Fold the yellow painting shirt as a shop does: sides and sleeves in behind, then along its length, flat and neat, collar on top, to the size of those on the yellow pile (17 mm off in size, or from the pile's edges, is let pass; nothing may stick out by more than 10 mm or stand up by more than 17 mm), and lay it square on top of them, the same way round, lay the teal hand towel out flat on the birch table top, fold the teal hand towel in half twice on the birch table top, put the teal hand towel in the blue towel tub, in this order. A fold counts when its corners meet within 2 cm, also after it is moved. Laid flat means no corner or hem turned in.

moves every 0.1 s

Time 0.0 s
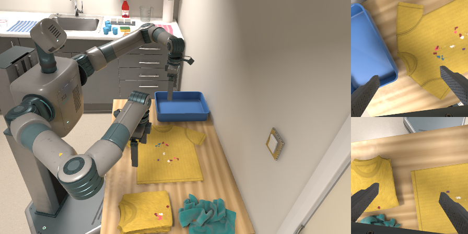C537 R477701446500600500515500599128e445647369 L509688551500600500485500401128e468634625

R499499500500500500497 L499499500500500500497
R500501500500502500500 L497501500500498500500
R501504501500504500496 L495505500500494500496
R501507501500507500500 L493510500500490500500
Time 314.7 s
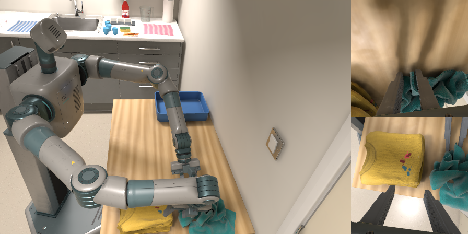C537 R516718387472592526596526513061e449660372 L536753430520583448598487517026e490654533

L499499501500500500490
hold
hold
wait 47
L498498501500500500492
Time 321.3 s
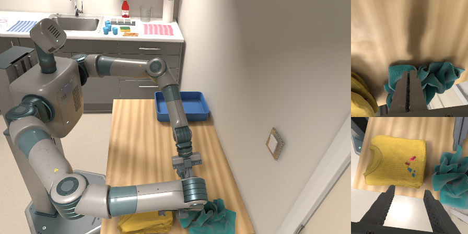C537 R510710384482592534598515514061e438659361 L538742432524584452597482518003e489644533

R486479497508501493500 L504467509504499496500
R488479498508501493500 L503466510504499496500
R489479498507501492500 L502465510504499497500
R491479499508500493500 L502465510503498496500
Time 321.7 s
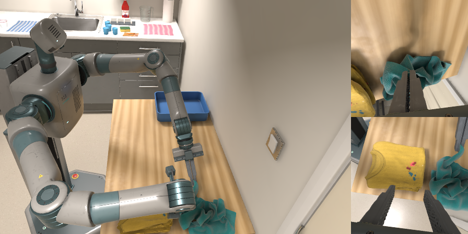C537 R506703383490590543599504513061e429659354 L540731435529585456596477518003e486634533

R492480501508500496500 L502464511503498495500e493477504
R492480503509500499500 L502462512504498494500e492475504
R492480504509500501500 L502461513504498493500e492476505
R492479504509500501500 L501459514504498493500e493477508
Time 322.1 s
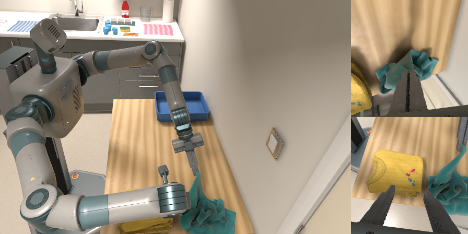C537 R504697383493585552599500513061e425659352 L541718439535585460594470519003e483624535

R492480505509500501500 L501459515504497492500e491476508
R492480506509500501500 L501457515504497492500e489474506
R493480507509500502500 L500457516504497492500e486471504
R493480507509500502500 L500456517504498493500e484470504
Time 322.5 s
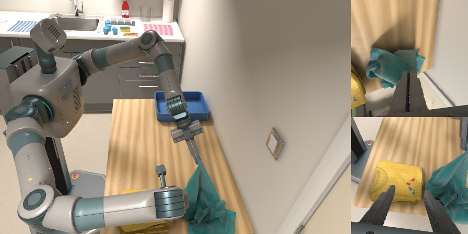C537 R502690385492579561599499513061e424658351 L542704443544583465590461521003e479614539

R494481507509500501500 L500456518505498493500
R494482508509500501500 L500456519505498493500
R495484508509500501500 L500456519505497492500
R495485509509500502500 L499457519504497492500e487478510
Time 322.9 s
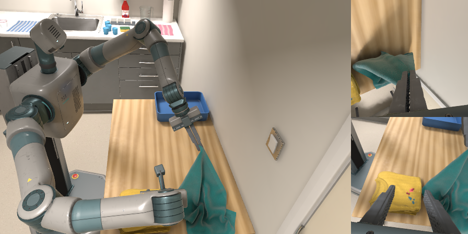C537 R500684387491572569599499513061e424659351 L542689449552580471585452521003e473602541

R496486509509500502500 L499458520504497492500e491484514
R497488509508500502500 L499458520504498493500e490484514
R497489510508500501500 L498459520504498493500
R497490511507500501500 L497459520504498494500
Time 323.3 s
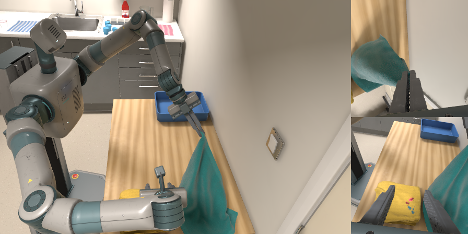C537 R499680390490564576599500513061e424660351 L542675456560577476580444521003e468595546

R497491512507500501500 L495459521503498495500
R497492513506500501500 L494458522503498495500
R498492515506500501500 L494457523503498495500
R498492516506500501500 L493458523503498495500
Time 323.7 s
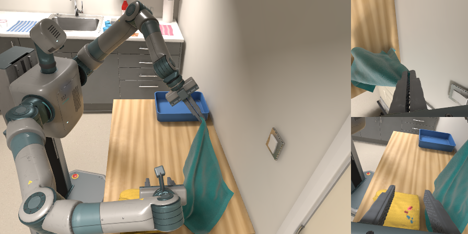C537 R499678394489558581599500513061e424661351 L541661463565574480576438520003e462588551

R498492517507500501500 L491458524503498495500
R498493518507500501500 L490458524504498495500e479481512
R498493519507500501500 L490459525504498495500e479481512
R498494519507500501500 L490460525503498495500e479483512
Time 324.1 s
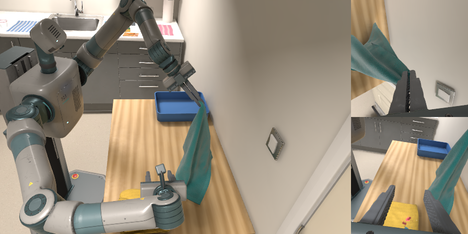C537 R499675399489551585599500513061e424663351 L538646471569570484572433519003e455580557

R498494520506500501500 L490462525503498495500
R498494520506500501500e502505501 L489464525503498495500
R498494521506500501500e501504501 L489466525503498495500e490493518
R498495520507500501500 L488468525504498495500e493496520
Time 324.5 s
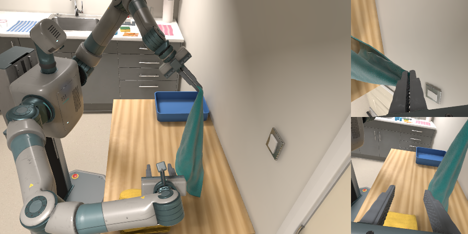C537 R499674406488545589599500513061e424665351 L535634479574567488568429518003e448575563

R499495520507500501500 L488472524504498495500e494496518
R499496519507500501500 L489474524503498495500e494497518
R499495519506500500500 L488476523502499496500e497500520
R499497519505500500500 L488478523502499497500e497501521
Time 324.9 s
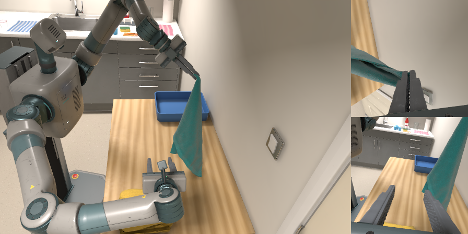C537 R499673412488537592599500513061e424667351 L531625487577563492563424517003e446574571

R500496520504500500500 L488480523501499498500e494499519
R500497520504500501500 L488481522501499498500
R500497520504500501500 L487481522
R501497520504500501500 L485481521501500498500
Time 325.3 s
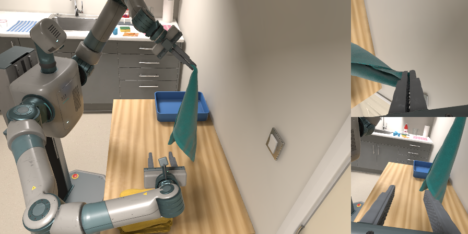C537 R499672419487533594599500513061e425669351 L528618494579561493562423516003e442573578

R502497520503501500500 L485482522e493501520
R502497520503501500500 L485482522501499498500e498505522
R502497520504500500500 L485484523
R502497521504500501500 L485485522501499498500
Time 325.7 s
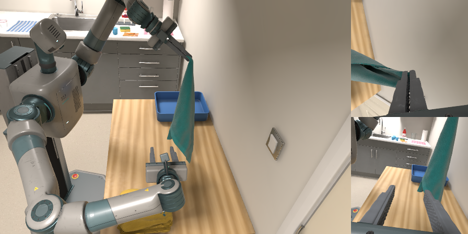C537 R500671425488529595599500513061e426671352 L523613502580560494560422516003e440574586

R502497521504500501500 L485485521e496504520
R502497521504500501500 L484486521501499498500e500507521
R503497522504500500500 L483487521e500507521
R504498522504500500500 L483489522501499498500
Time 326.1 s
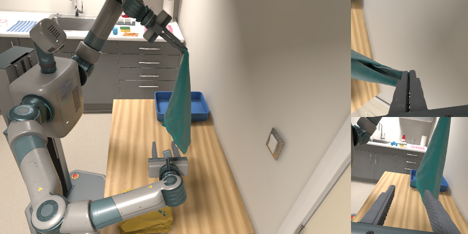C537 R502671432487524596599500513061e428673354 L518608509581559495558420516003e438575593

R504498522504500500500 L483491521e497506520
R504498522504500501500 L482492521501500498500e500510521
R504497523504500501500 L482494521e501510521
R504498522 L483496521500499498500e501510519
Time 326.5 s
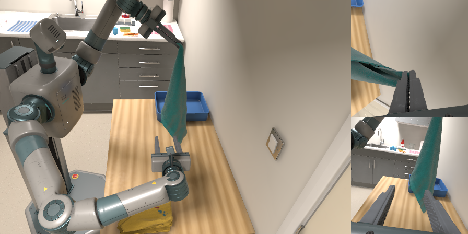C537 R504670440487519597599500513061e431675356 L512606516582557496557419515003e437578601

R502498516502500500500 L488497515500499499500e502507513
hold
hold
hold
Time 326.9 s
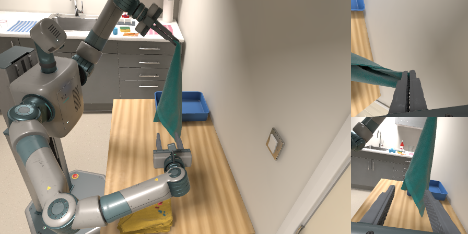C537 R505670444487517598599500513061e433676357 L510605520582557496556419515003e437579604

hold
L498499501500500499500
hold
hold
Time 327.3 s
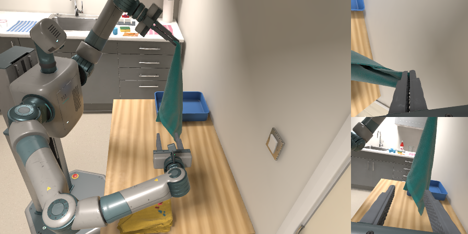C537 R505670443487517598599500513061e432676357 L510605519583556496556419515003e437579604

hold
hold
hold
hold
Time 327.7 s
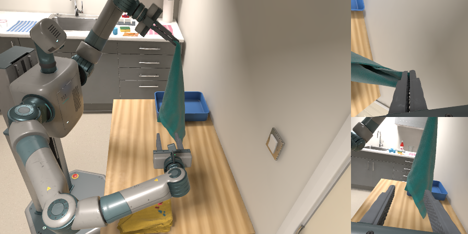C537 R505670443487517598599500513061e432676357 L510605519583556496556419515003e437579604

hold
hold
hold
hold
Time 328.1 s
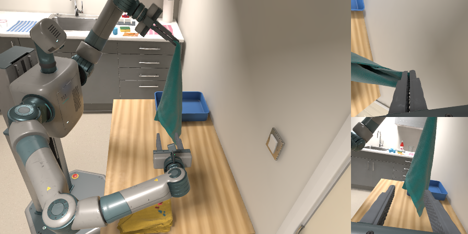C537 R505670443487517598599500513061e432676357 L510605519583556496556419515003e437579604

hold
hold
hold
hold
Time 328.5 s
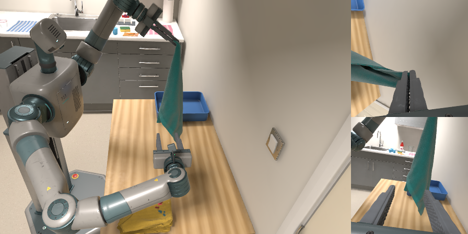C537 R505670443487517598599500513061e432676357 L510605519583556496556419515003e437579604

hold
hold
hold
hold
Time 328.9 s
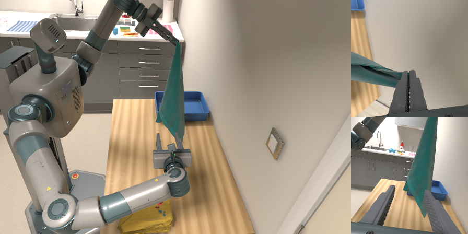C537 R505670443487517598599500513061e432676357 L510605519583556496556419515003e437579604

hold
hold
hold
hold
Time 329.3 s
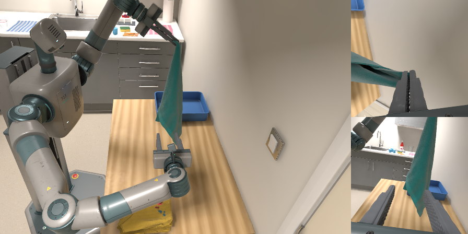C537 R505670443487517598599500513061e432676357 L510605519583556496556419515003e437579604

hold
hold
hold
hold
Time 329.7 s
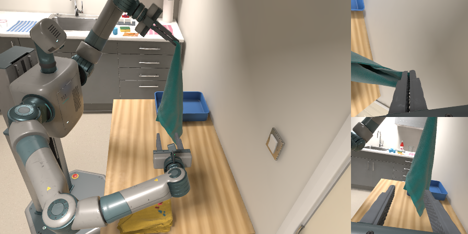C537 R505670443487517598599500513061e432676357 L510605519583556496556419515003e437579604

hold
hold
hold
hold
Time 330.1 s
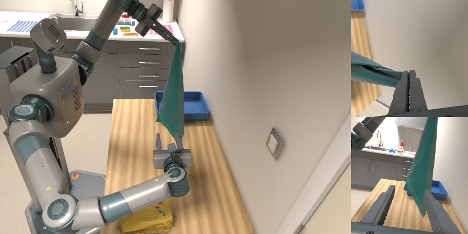C537 R505670443487517598599500513061e432676357 L510605519583556496556419515003e437579604

hold
hold
hold
hold
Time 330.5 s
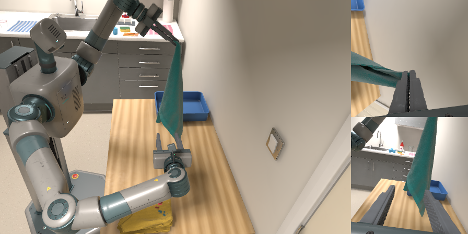C537 R505670443487517598599500513061e432676357 L510605519583556496556419515003e437579604

hold
hold
hold
hold
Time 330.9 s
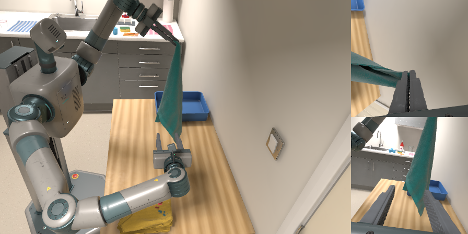C537 R505670443487517598599500513061e432676357 L510605519583556496556419515003e437579604

hold
hold
hold
hold
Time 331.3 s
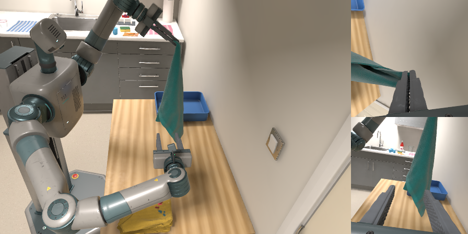C537 R505670443487517598599500513061e432676357 L510605519583556496556419515003e437579604

hold
hold
hold
hold
